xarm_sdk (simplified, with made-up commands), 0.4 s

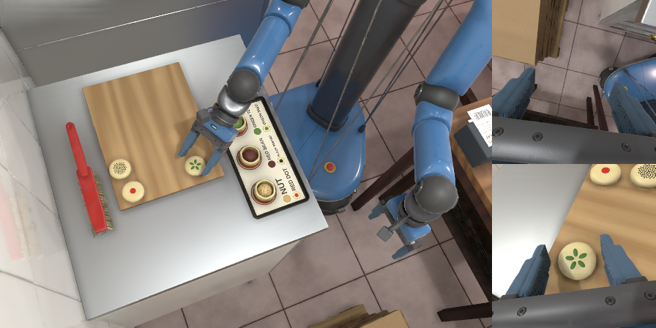R 623 -141 947, 76 -3 -65, -4 -100 0, 65. L 503 333 981, 12 3 -99, -49 -87 -9, 94. Base. Camera 955 122 1986, -36 -14 -92, -58 81 10
right.set_servo_cartesian([623.2, -141.3, 946.7, -179.9, -49.8, -2.4])
right.set_gripper_position(584)
left.set_servo_cartesian([503.0, 332.9, 981.4, -174.9, -5.2, -30.2])
left.set_gripper_position(850)
base.move(0.0, 0.0, 0.0)

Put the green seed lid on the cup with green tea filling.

right.set_servo_cartesian([625.3, -141.2, 931.2, -179.8, -49.8, -2.5])
left.set_servo_cartesian([502.9, 333.0, 981.4, -174.9, -5.2, -30.2])
